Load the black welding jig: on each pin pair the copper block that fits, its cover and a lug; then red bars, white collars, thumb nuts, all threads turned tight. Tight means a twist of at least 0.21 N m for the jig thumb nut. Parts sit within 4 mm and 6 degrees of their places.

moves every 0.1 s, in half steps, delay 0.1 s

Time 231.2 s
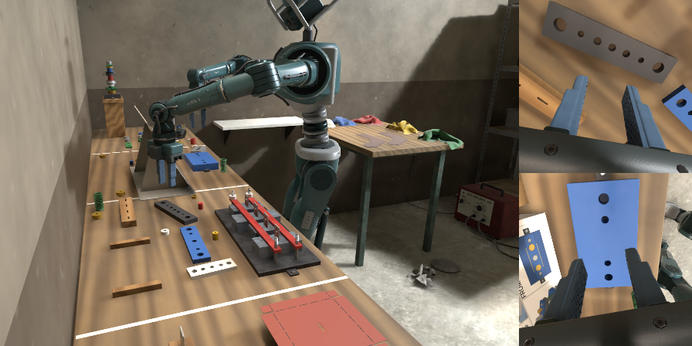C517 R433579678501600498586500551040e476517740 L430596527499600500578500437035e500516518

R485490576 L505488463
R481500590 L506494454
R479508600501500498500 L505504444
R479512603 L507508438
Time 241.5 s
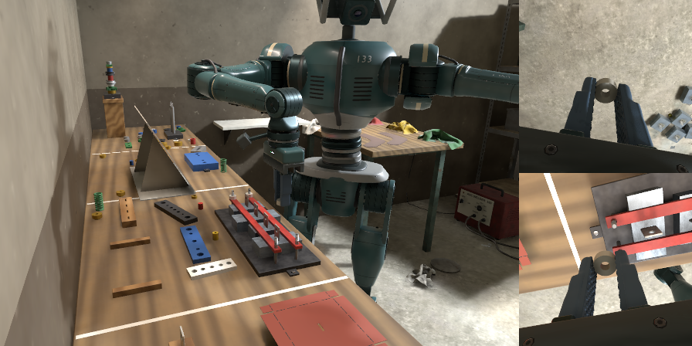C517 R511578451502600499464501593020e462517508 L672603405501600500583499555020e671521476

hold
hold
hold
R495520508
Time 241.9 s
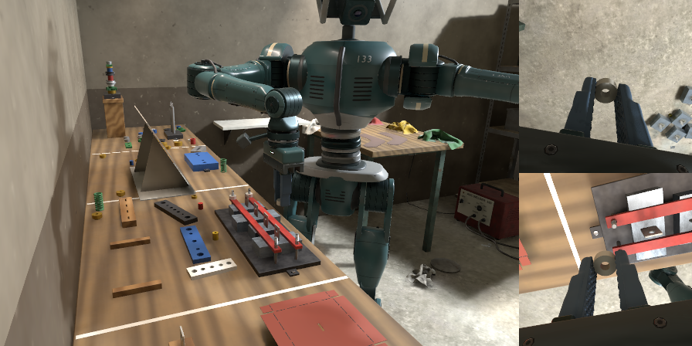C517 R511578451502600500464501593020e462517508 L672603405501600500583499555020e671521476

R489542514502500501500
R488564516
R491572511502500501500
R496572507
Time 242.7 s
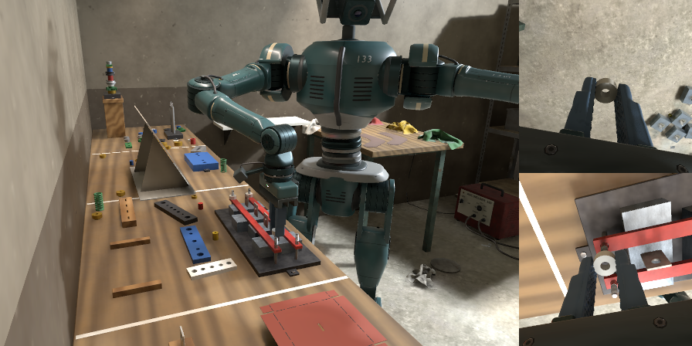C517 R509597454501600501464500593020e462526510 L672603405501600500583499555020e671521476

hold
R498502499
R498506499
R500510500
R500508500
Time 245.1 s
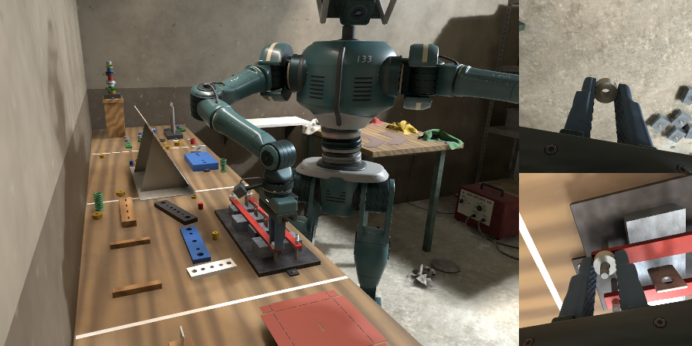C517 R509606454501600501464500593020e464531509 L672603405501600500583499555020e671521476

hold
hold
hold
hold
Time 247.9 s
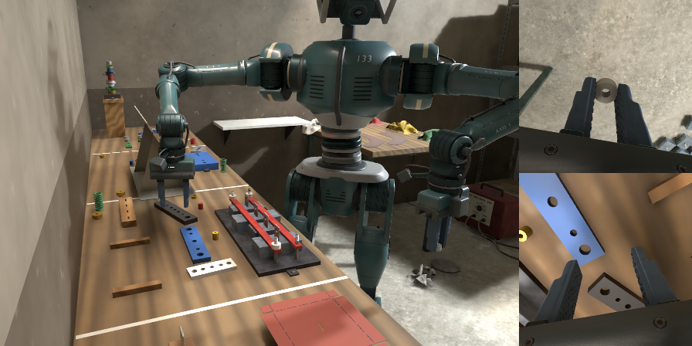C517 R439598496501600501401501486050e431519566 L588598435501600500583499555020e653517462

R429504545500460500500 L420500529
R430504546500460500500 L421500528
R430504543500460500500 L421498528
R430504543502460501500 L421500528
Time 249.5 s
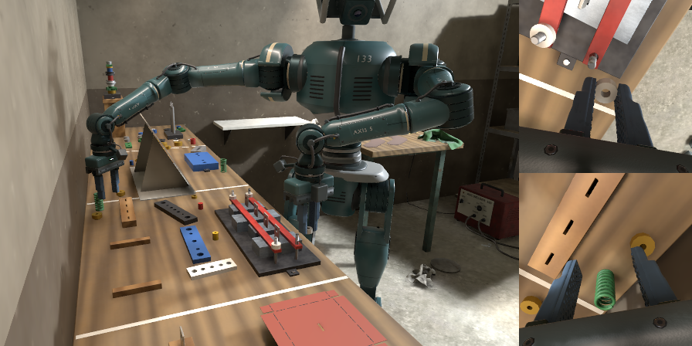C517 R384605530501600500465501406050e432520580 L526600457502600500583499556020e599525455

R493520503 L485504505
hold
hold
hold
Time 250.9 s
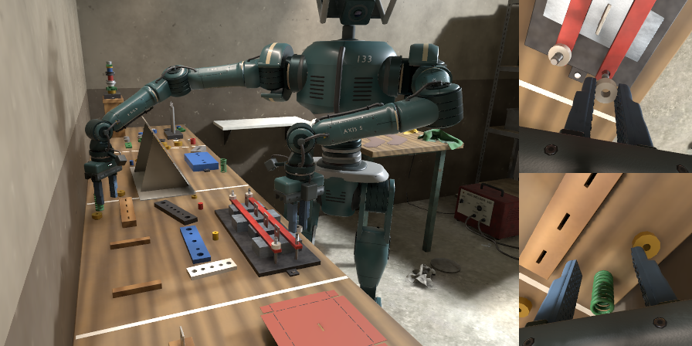C517 R383609531501600500467501405059e432522577 L521599457500600500583500556020e594525456

R500500500500500500533
hold
hold
hold
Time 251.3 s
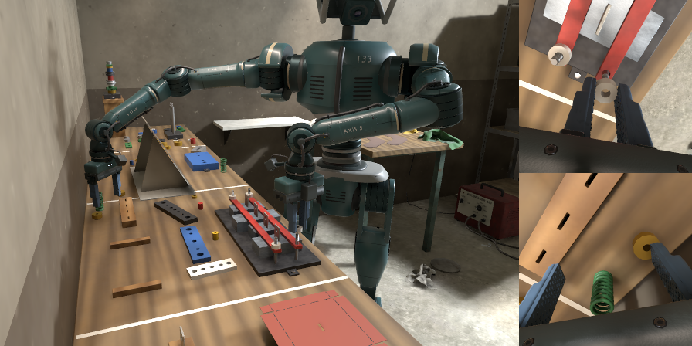C517 R383609531501600500468501405091e432522577 L521599457500600500583500556020e594525456

hold
R495510492
R484526480497502501500e498512458 L498504499
R481536478496502500500 L498508499
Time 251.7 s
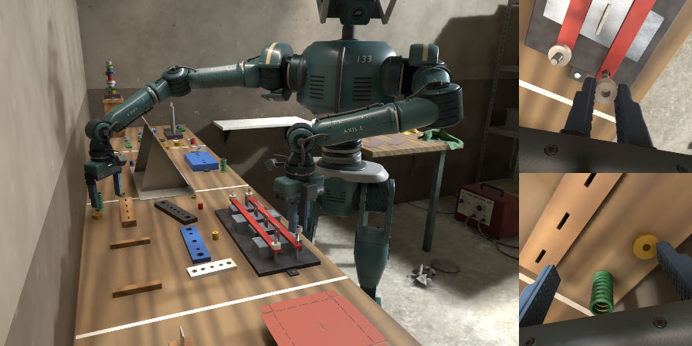C517 R382610530501600500467500406097e432524573 L521599457500600500583500556020e594525456

R487532487 L500510500
R498526499 L499508502
R502520501 L499510502
R501516498 L500508500
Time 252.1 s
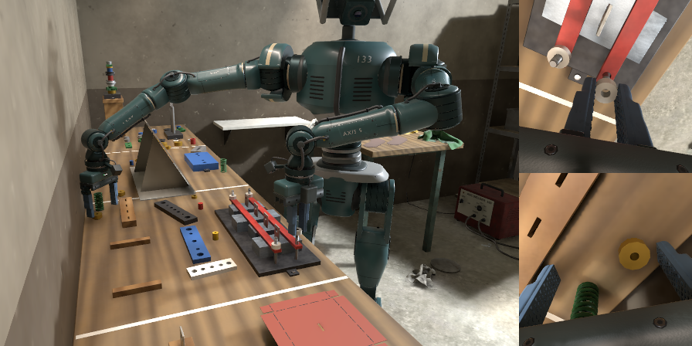C517 R380616528501600498466499406097e432526569 L521601457500600500583500556020e594526457

R499512497 L500506500
R500506500
hold
R499502502
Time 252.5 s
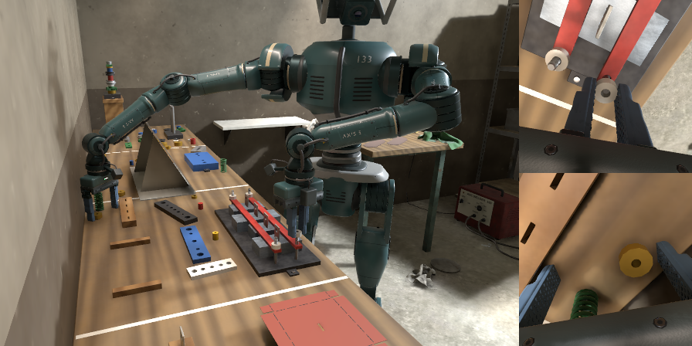C517 R380619527501600498466499406097e432528568 L521602457500600500583500556020e593526457

hold
hold
R500500500500500500460 L500508500502500501500
R502500501500500500460 L500518500
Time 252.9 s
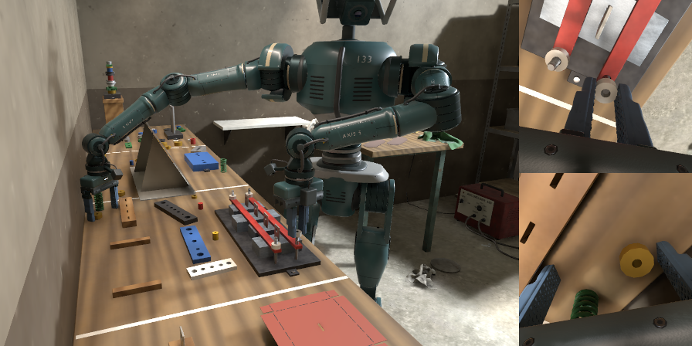C517 R380619527501600498466499406097e432528567 L521602457500600500583500556020e593526457

R500500500500500500460 L501522498
R500500500500500500460 L500518500
R500500500500500500460 L500510500
R502500501500500500460 L500506500
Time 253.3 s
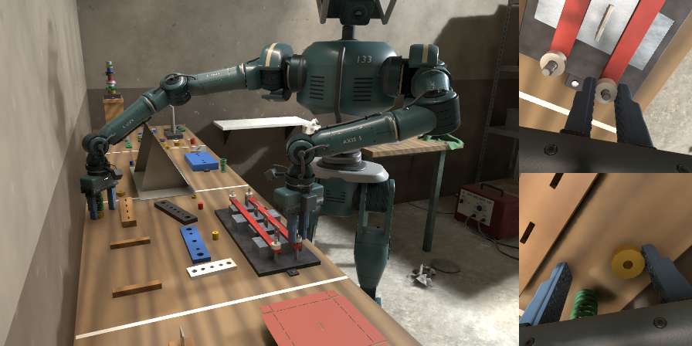C517 R380619527501600498466499406062e432528567 L521606457500600501583500555020e593529457

R499500502500500500460 L500508500
R499500502500500500460 L500510500
R500500500500500500461 L500508500
hold
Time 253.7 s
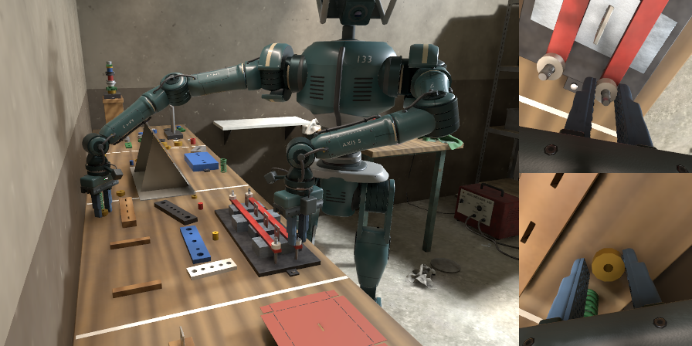C517 R380619527501600498466499406029e432528568 L521608457500600501583500555020e593530458

L500502500
hold
L500502500500500500526
hold
hold
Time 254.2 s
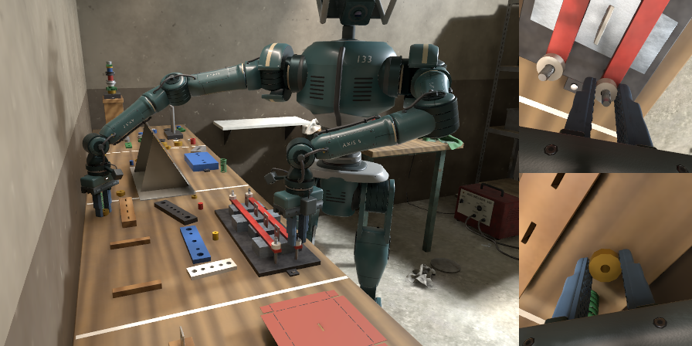C517 R380619528501600498466499406028e432528568 L521608457500600500583500555023e593530458

hold
hold
hold
R500496500 L500496500
R500474500 L500472500
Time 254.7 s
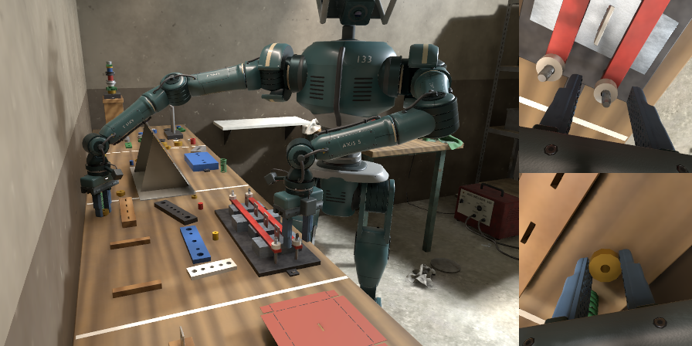C517 R380619528501600498466499406028e432528568 L521608457500600500583500555046e593530458

R499446502 L507448500
R499420502 L538446503500494500500e544464483
R501406503 L575462505500486500500e573464478
R502396501 L598476506500482500500
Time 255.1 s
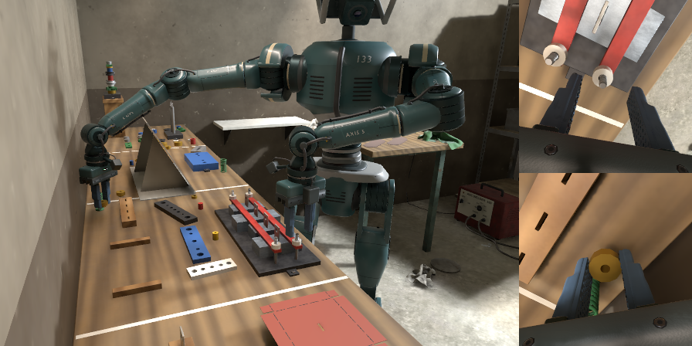C517 R380609528501600498467499406028e432523572 L524600457500600500582500557046e597525456

R503394502 L609484508500480500500
R505394503 L611488509500480500500
R508394505 L609492508501480498500
R513394506 L609494508501480498500
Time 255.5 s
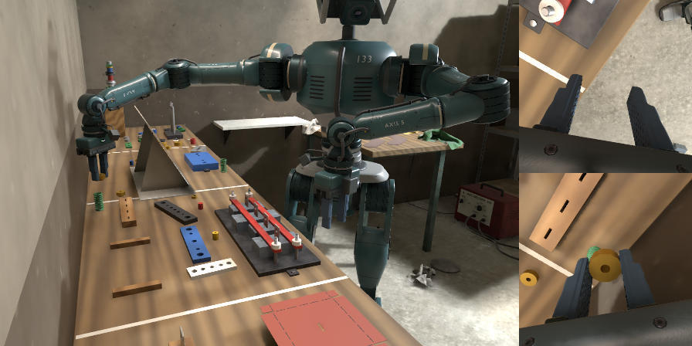C517 R381588528501600498467498406028e432517581 L545596459499600500574501568046e618521453

R516396505500502500500 L609494508501480498500e607486518
R520398506 L608494509500480500500e606486527
R525398509 L608496509500480500500e605486536
R533400512501500498500 L609498508501480498500e604490545
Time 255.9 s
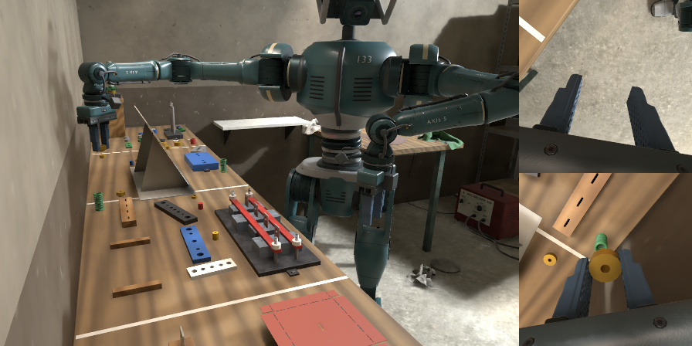C517 R385563530500600498467498406028e433513588 L571594461499600500562501579046e646518459

R542404512 L607500507501480498500
R551416516 L602502508501482498500
R556432519 L594504508500482500500
R553462517 L578510507500486500500
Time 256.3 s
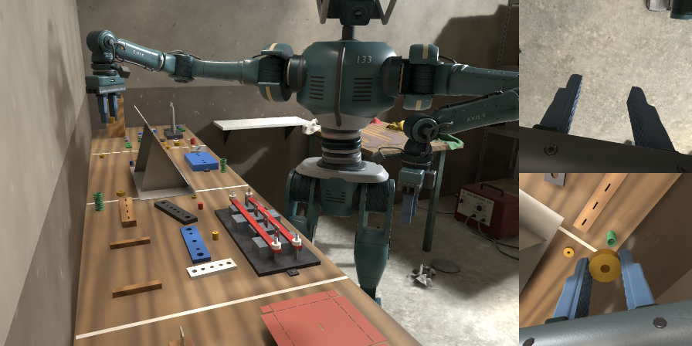C517 R394544533500600499467499406028e435513593 L593594463499600500550500586046e667517472

R546488513 L559514504500490500500
R527502506 L532510502501494498500
R511504502
hold
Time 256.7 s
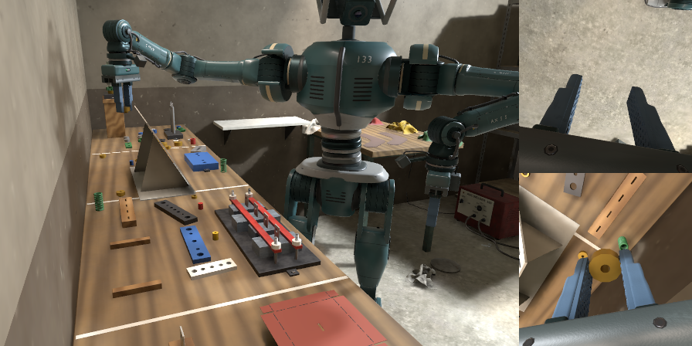C517 R402541536501600499467499406028e436514597 L603596464499600500544500590046e674518478

L498500499
hold
hold
B500500499
B500500495
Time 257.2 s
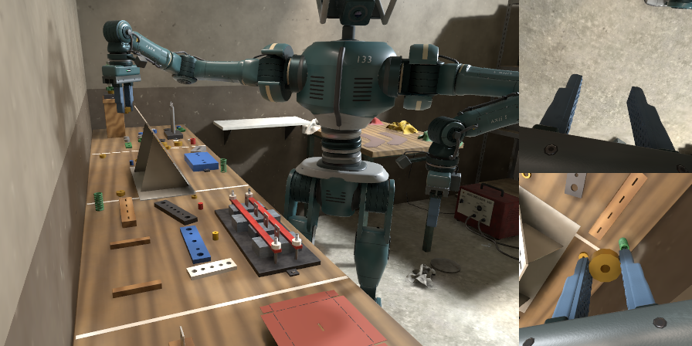C517 R402541536501600499467499406028e436514597 L603596463500600500544500590046e673518478

B500499490
B500499484
L500500500 B500499478
B500499472
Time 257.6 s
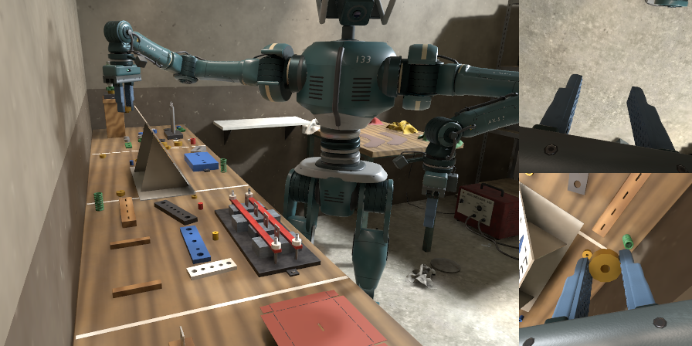C517 R401541540501600499465499407028e437514600 L600596463500600500547500588046e671518475

B500499467
B500498462
B500498457
B501498452
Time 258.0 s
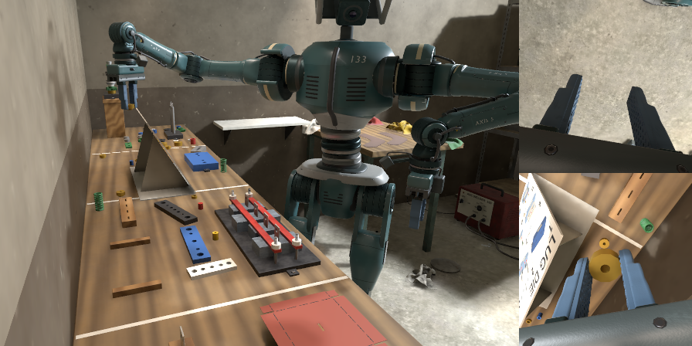C517 R399541556501600499456499410028e440514612 L591596460500600500555500584046e662518466

B501498447
B500498442
B500497438
B500497434
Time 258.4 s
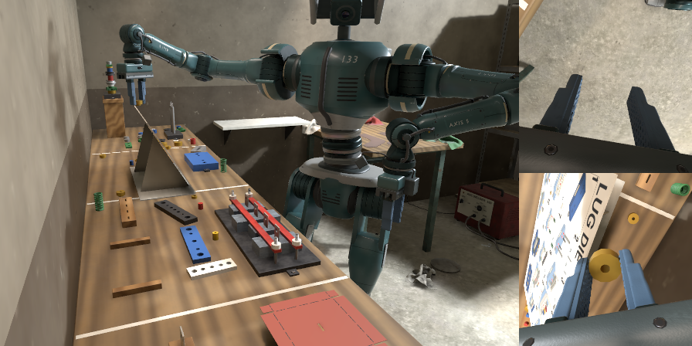C517 R400541585501600499441499419028e451514636 L572596458500600500568500573046e640518450

B501497431
B500497427
B500497424
B500497421
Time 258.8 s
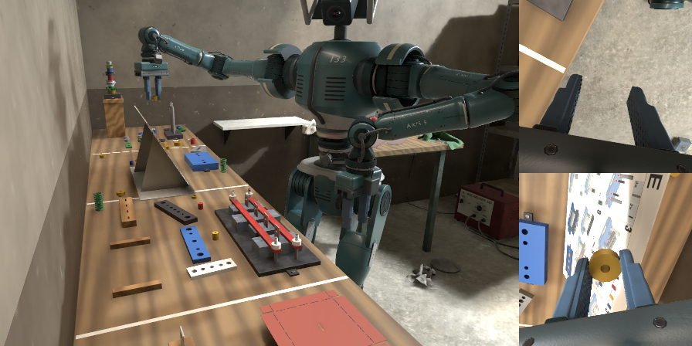C517 R406541619500600499426499433028e468514659 L549596459500600501582500558046e614518437

B501497418
B501496416
B500496414
B500496413
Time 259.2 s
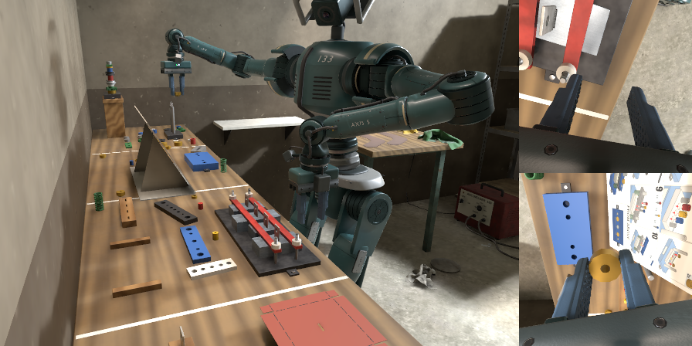C517 R423541656500600498412499452028e493514681 L524596467500600501593500537046e581518430

B500496411
B501496410
B501496410
B500496410
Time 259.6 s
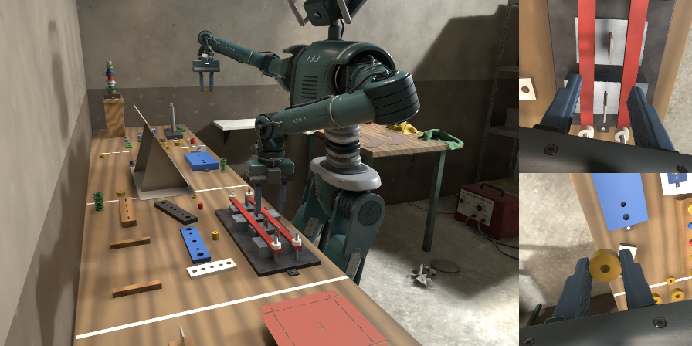C517 R447541686499600498404499473028e516514693 L502596480500600500599500515046e554518430

B500496410
B500496411
B500497412
B500497413
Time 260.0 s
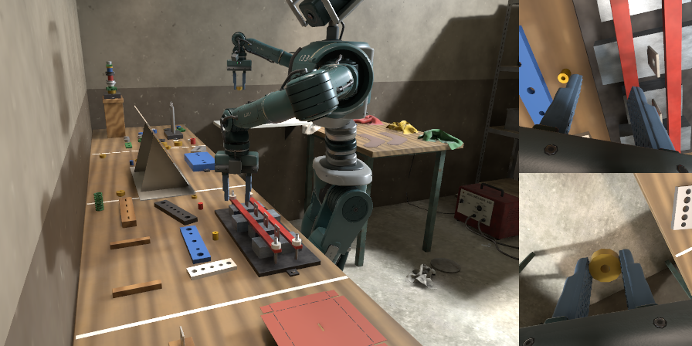C517 R486541717499600499400499502028e559514703 L479596503500600500599500485046e511518442

B501497415
B501496417
B500496419
B500496422
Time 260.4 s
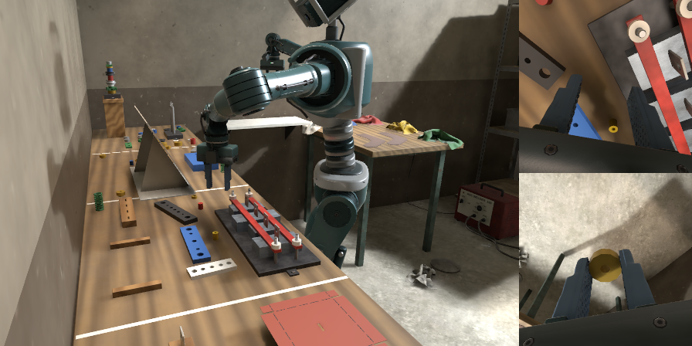C517 R525541732499600499404499527028e592514701 L466596526500600500592500462046e482518459

B500497425
B501497428
B501497432
B500497436
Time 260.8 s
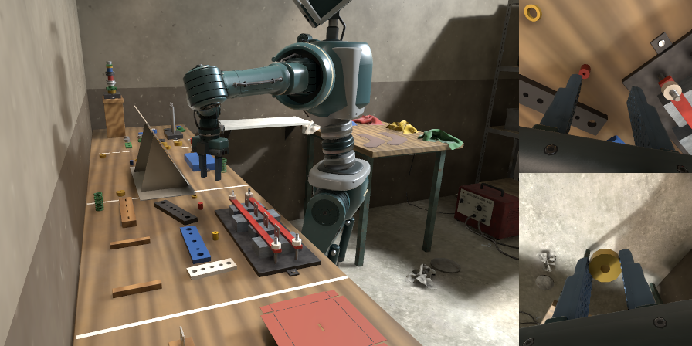C517 R561541737499600499412499547028e619514693 L459596549500600500582500443046e461518480

B500498440
B500498444
B500498449
B500498454
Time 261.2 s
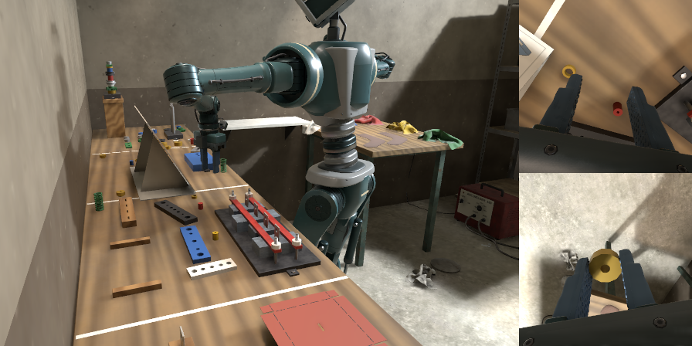C517 R590541736498600500421499561028e639514683 L458596568500600500571500430046e448518499

B501498459
B501498464
B500499469
B500499475
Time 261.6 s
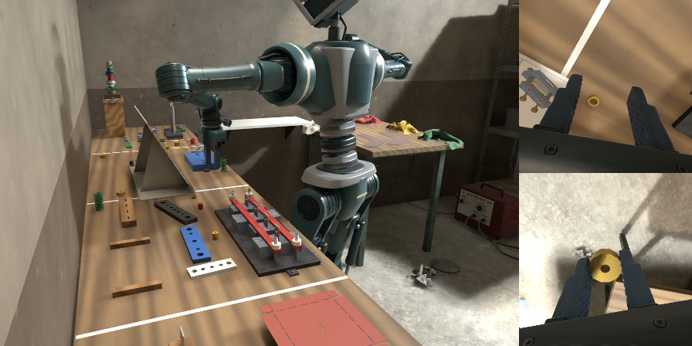C517 R608541733498600500428499569028e649514677 L458596580500600500563500423046e442518510

B500499481
B500499486
B500500491
hold
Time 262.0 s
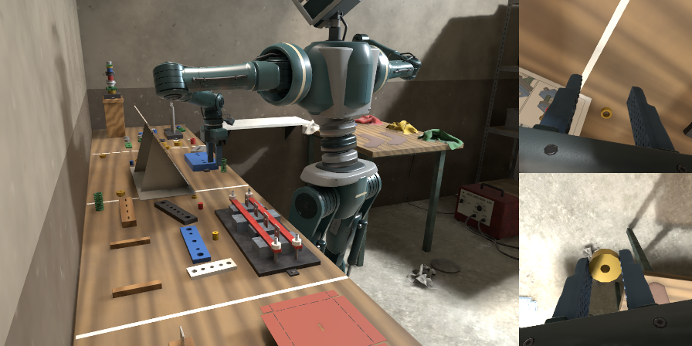C517 R618541730498600500432499573028e655514672 L459596586500600500558500419046e439518517

hold
hold
hold
hold
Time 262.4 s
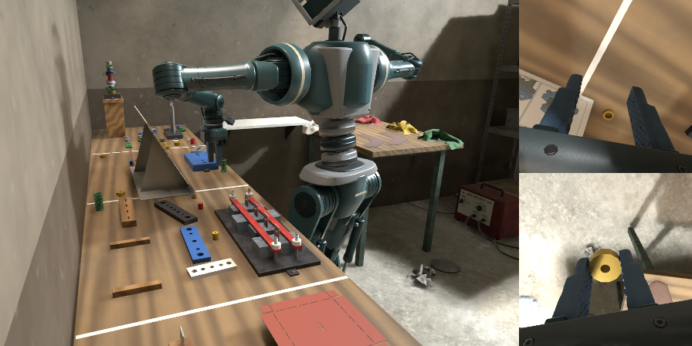C517 R618541730499600500433499574028e656514671 L459596587500600500558500419046e439518518

L495490475500496500500
L488480448501492498500
L484480421502486497500
L478486405502482497500
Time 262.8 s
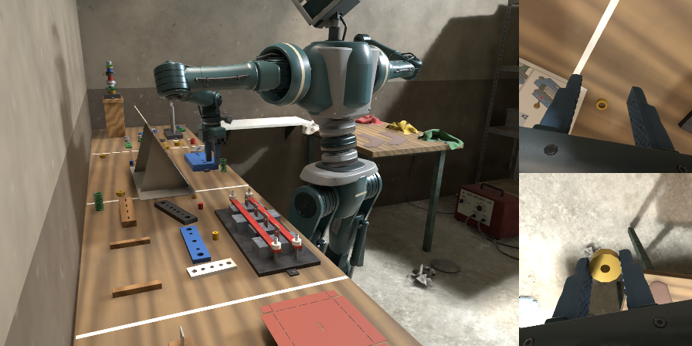C517 R618541730499600500433499574028e656514671 L457593580501600501561500421046e441517511

L471492396502478497500
L465496395503478495500
L457500397505476496500
L449502401505472496500e597502426
